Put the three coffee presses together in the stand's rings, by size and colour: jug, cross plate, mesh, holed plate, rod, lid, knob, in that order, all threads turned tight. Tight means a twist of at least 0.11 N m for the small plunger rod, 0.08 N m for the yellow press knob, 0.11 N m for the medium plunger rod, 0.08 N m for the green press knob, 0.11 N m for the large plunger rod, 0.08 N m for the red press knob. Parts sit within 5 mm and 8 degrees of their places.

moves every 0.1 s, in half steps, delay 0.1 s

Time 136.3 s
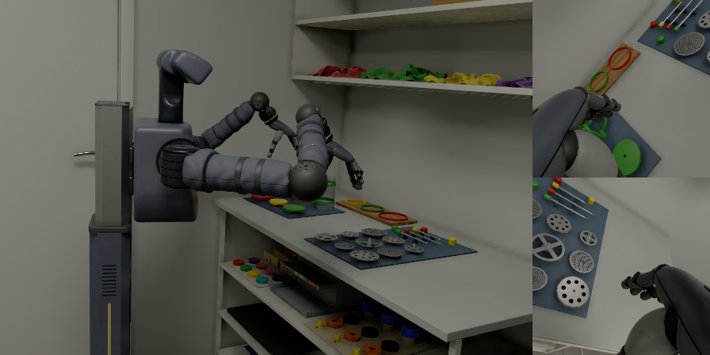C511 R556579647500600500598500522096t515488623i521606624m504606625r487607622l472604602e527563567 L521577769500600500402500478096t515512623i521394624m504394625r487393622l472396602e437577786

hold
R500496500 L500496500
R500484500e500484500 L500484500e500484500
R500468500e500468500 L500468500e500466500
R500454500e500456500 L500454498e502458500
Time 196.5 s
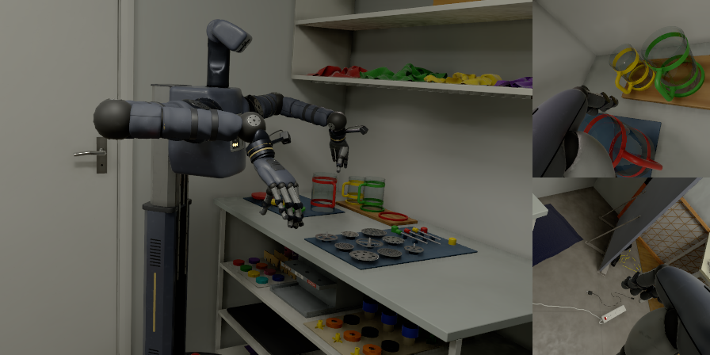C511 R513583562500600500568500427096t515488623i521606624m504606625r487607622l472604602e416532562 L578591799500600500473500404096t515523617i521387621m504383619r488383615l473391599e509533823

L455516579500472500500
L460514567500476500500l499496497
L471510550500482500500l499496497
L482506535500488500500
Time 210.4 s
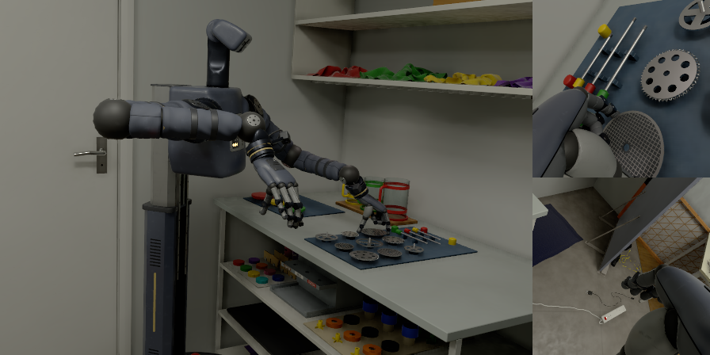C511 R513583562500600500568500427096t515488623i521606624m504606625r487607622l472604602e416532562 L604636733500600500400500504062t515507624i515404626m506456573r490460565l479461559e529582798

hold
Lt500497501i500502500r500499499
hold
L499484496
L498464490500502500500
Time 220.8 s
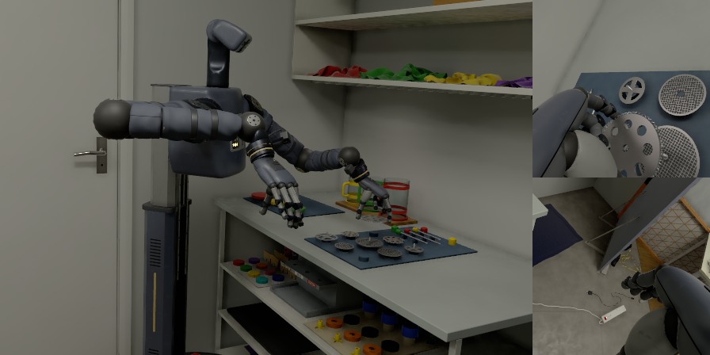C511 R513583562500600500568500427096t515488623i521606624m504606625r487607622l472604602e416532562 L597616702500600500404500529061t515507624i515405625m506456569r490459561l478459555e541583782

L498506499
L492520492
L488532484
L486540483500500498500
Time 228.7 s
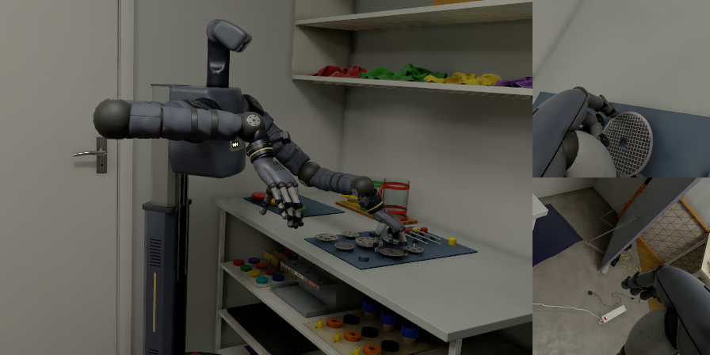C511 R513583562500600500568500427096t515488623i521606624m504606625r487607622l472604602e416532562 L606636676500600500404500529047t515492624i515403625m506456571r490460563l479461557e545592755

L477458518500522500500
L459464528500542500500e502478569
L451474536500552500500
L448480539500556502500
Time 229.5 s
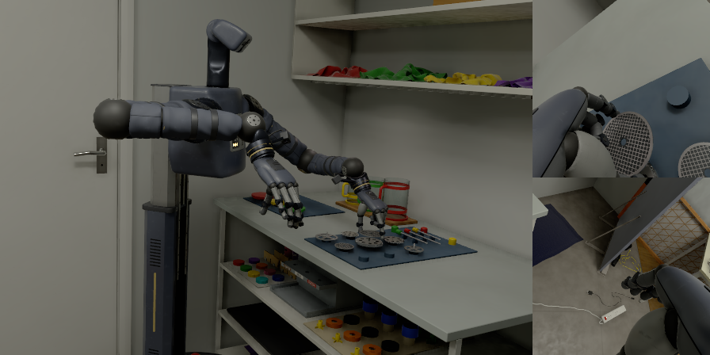C511 R513583562500600500568500427096t515488623i521606624m504606625r487607622l472604602e416532562 L590624687501600500438500578047t515492624i515403625m506456571r490460563l479461557e543582780

L446484540500558500500
L446484540498558500500
L446484540499558502500
L448486539500558502500
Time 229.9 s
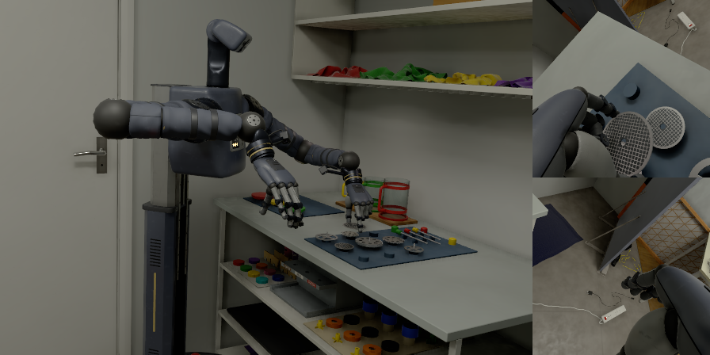C511 R513583562500600500568500427096t515488623i521606624m504606625r487607622l472604602e416532562 L577621696501600500477501597047t515492624i515403625m506456571r490460563l479461557e540575792

L449486535500556502500
L454488531500550502500
L465490527500538502500
L476492518500526502500
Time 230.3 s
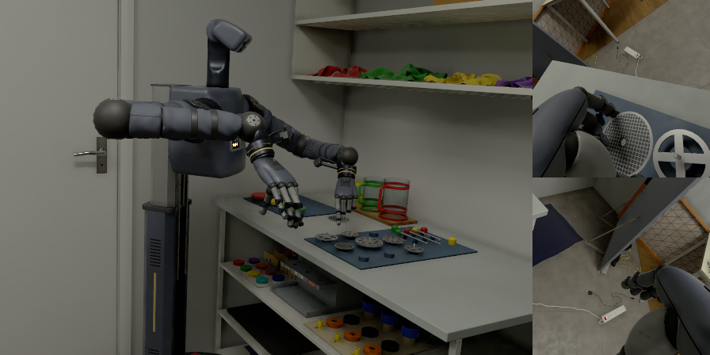C511 R513583562500600500568500427096t515488623i521606624m504606625r487607622l472604602e416532562 L566618703500600500517500599047t515492624i515403625m506456571r490460563l479461557e538571797

L488496509500514500500
hold
hold
hold
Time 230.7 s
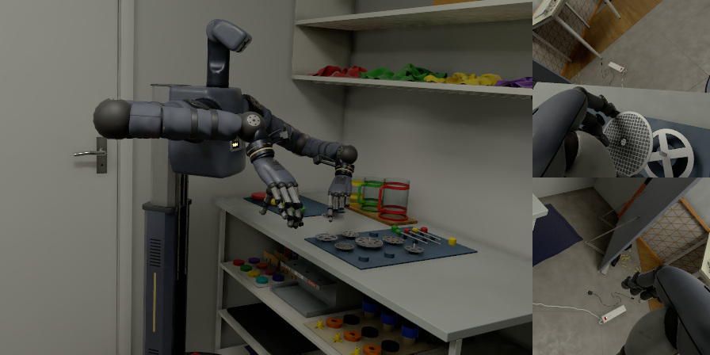C511 R513583562500600500568500427096t515488623i521606624m504606625r487607622l472604602e416532562 L563617706500600500529500596047t515492624i515403625m506456571r490460563l479461557e537570798

L494516508
L487532515
L486540520500500498500
L486540518
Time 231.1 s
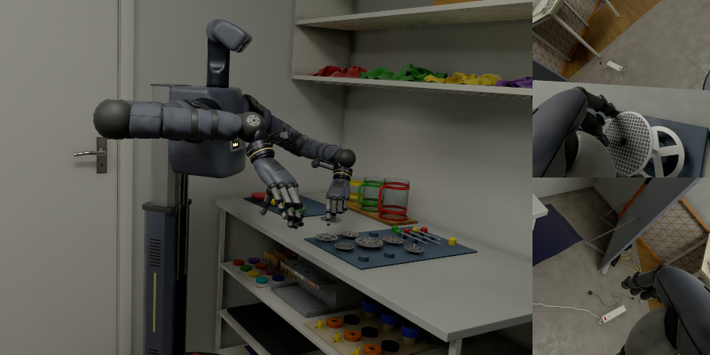C511 R513583562500600500568500427096t515488623i521606624m504606625r487607622l472604602e416532562 L561621708500600500529500596047t515492624i515403625m506456571r490460563l479461557e536571800

L489536513498500499500
L493530506
L499528502
L500528500
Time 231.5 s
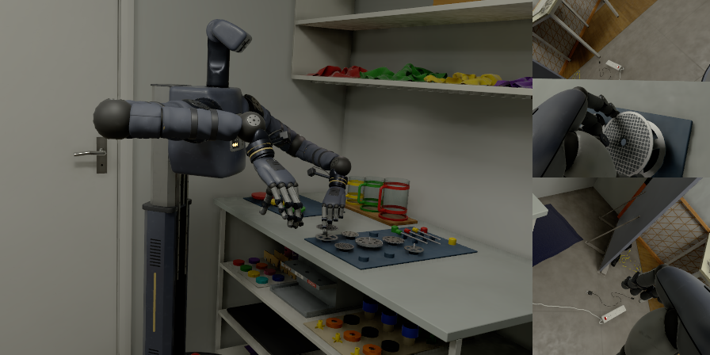C511 R513583562500600500568500427096t515488623i521606624m504606625r487607622l472604602e416532562 L559629710502600499529501596047t515492624i515403625m506456571r490460563l479461557e532572802

L500526500
L500522500
L500514500
hold
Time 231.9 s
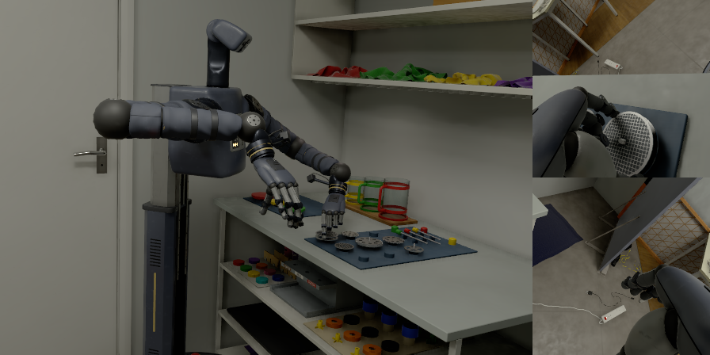C511 R513583562500600500568500427096t515488623i521606624m504606625r487607622l472604602e416532562 L559634710501600499529501596047t515492624i515403625m506456571r490460563l479461557e532574801

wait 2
Lt500499500i500501500
Lt500501500i500501500
Lt500502500i500498500
Lt500503500i500497500
Lt500504500i500496500
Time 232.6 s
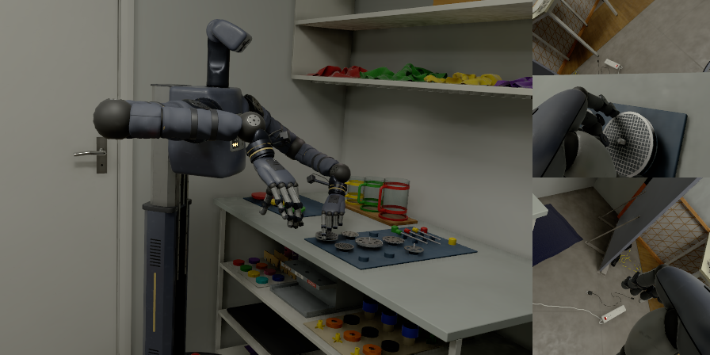C511 R513583562500600500568500427096t515488623i521606624m504606625r487607622l472604602e416532562 L559634710501600499529501596049t515493624i515402625m506456571r490460563l479461557e532574801

Lt500512500i500495499m500500501r500500501l500500501
Li500498500m500500502r500500502l500500502
Lt500508500i500502500m500500503
Lr500500502
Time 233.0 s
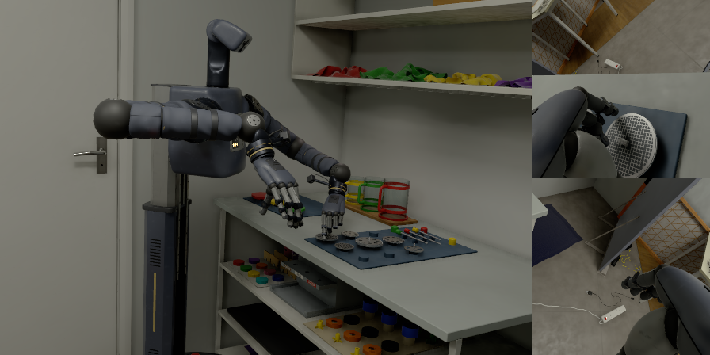C511 R513583562500600500568500427096t515488623i521606624m504606625r487607622l472604602e416532562 L559634710501600499529501596063t515505624i515398625m506456572r490460564l478461558e532574801

hold
Lm500500501
hold
L504488501500498500500l500500501
L510466500500496500500
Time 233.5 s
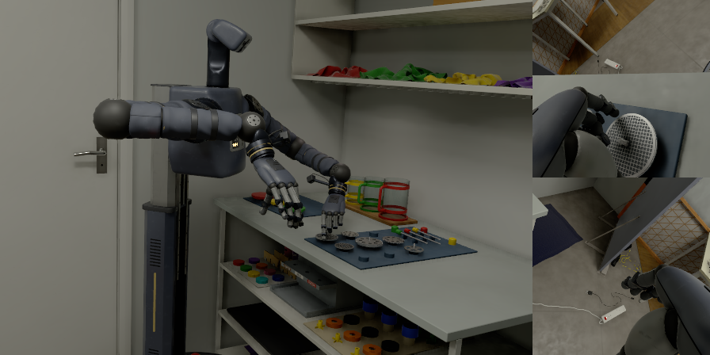C511 R513583562500600500568500427096t515488623i521606624m504606625r487607622l472604602e416532562 L559634710501600499529501596063t515506624i515400625m506457574r490460566l478461559e532574801

L537460499500486500500e515480501
L576472500500470502500
L607484499500458502500
L621490498500452500500
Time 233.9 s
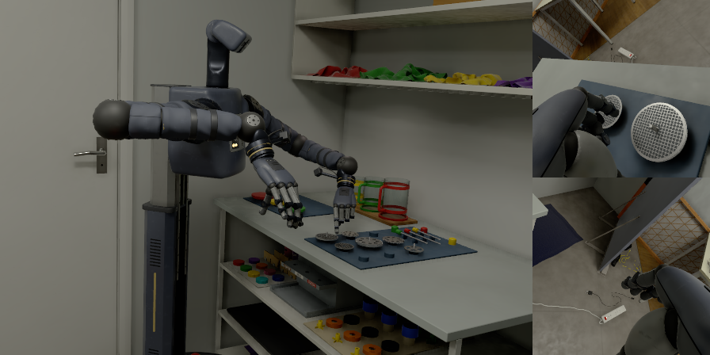C511 R513583562500600500568500427096t515488623i521606624m504606625r487607622l472604602e416532562 L571627710501600499514501599063t515506624i515400625m506457574r490460566l478461560e534571801

L625492499500450500500
L628494500502450500500
L621498500502452500500
L609502499500456500500
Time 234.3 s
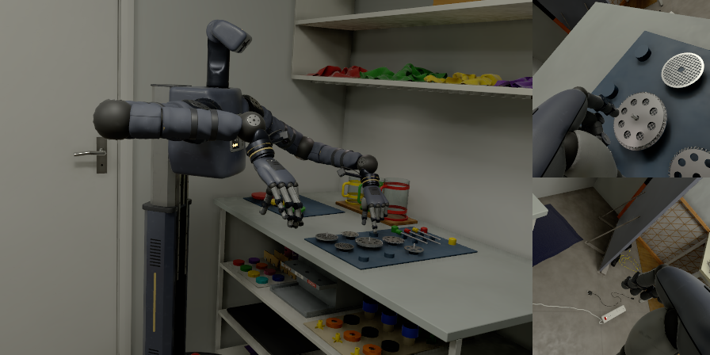C511 R513583562500600500568500427096t515488623i521606624m504606625r487607622l472604602e416532562 L598626711500600500477500597063t515506624i515400625m506457574r490460566l478461560e540573793

L588502500500464500500
L566500499501474498500
L539500499501486498500
L516500500500494498500
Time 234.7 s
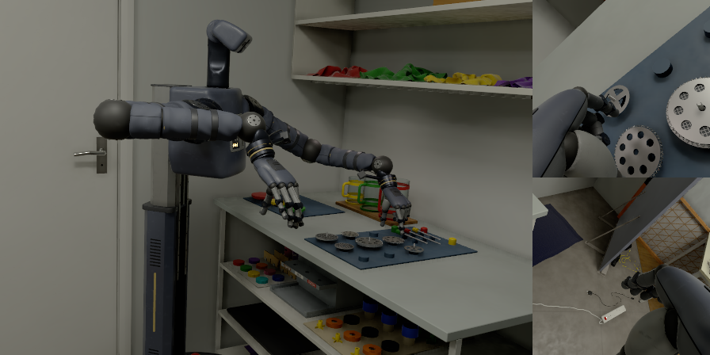C511 R513583562500600500568500427096t515488623i521606624m504606625r487607622l472604602e416532562 L616626710500600500454500589063t515506624i515400625m506457574r490460566l478461560e546574785

hold
L498500500
hold
L498508500
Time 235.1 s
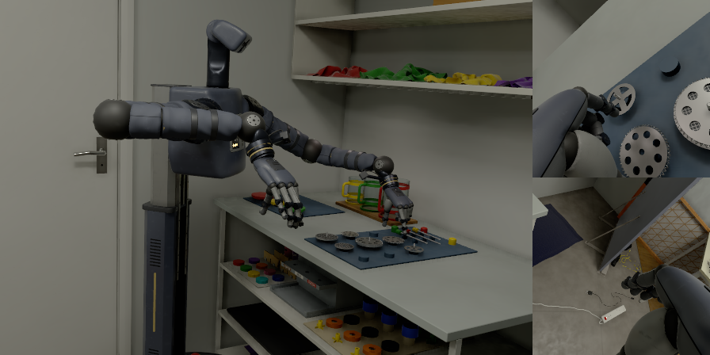C511 R513583562500600500568500427096t515488623i521606624m504606625r487607622l472604602e416532562 L617626711500600500453500588063t515506624i515400625m506457574r490460566l478461560e547574784

L498524499
L498534499e501506494
L500536500
L500532502502500500500
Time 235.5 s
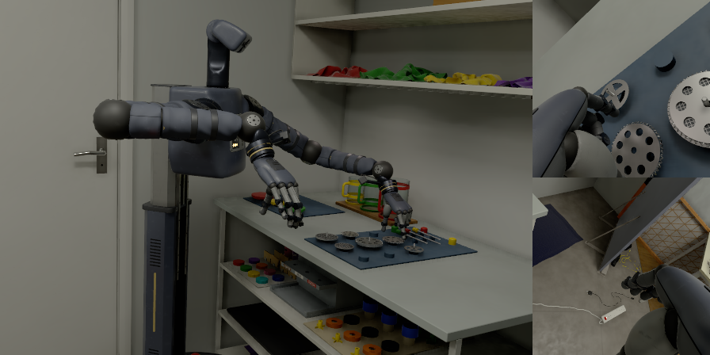C511 R513583562500600500568500427096t515488623i521606624m504606625r487607622l472604602e416532562 L616631711500600500453500588063t515506624i515400625m506457574r490460566l478461560e546575783

L498526500
L500516500
hold
L500502500
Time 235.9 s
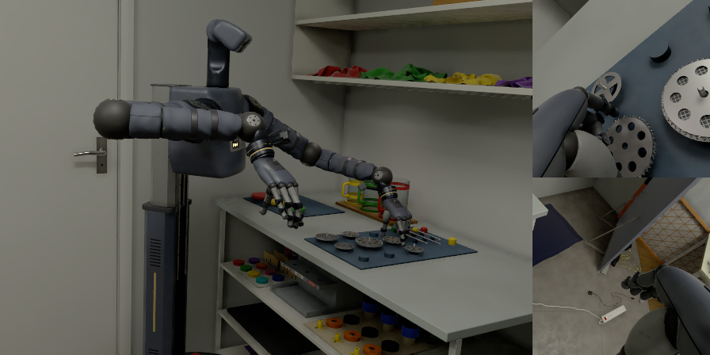C511 R513583562500600500568500427096t515488623i521606624m504606625r487607622l472604602e416532562 L616636711500600501453499588063t515506624i515400625m506457574r490460566l478461560e546577782

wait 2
Lt500495500i500507500
hold
Li500506500
Lt500496500i500506500
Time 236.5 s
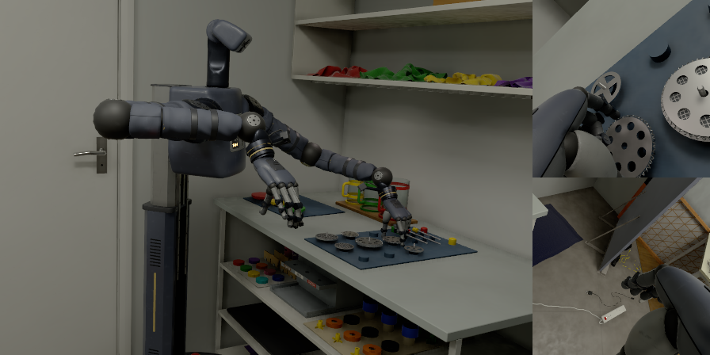C511 R513583562500600500568500427096t515488623i521606624m504606625r487607622l472604602e416532562 L616636711500600501453500588056t515502625i515406625m506457574r490460566l478461560e546577782

Lt500495500i500507500
hold
Lt500498500i500503500
Lt500495501i500504501m500500498r500500498l501500498
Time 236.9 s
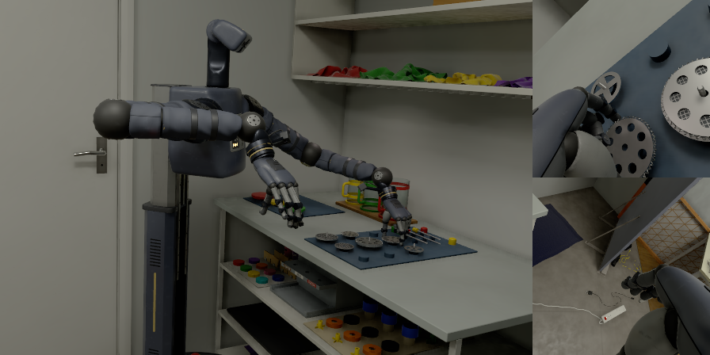C511 R513583562500600500568500427096t515488623i521606624m504606625r487607622l472604602e416532562 L616636711500600501453500588051t515500624i515411625m506457574r490460566l478461560e546577782

Lt500494501i500506501m500500497r500500497
Lm500500497l501500497
Lm500500497r500500497
hold
